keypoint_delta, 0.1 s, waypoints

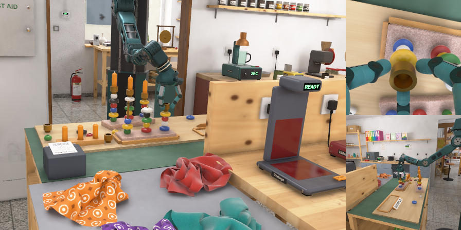R -7 371 1561, 0 100 0, -99 0 -11, 38, tips 0 -27 152, 24 14 152, -23 13 152. Base. Camera 525, 2 26 97, 100 -6 0

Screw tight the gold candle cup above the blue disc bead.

R501500499487500523512500478t500503501i497498500m503498501 B500500500
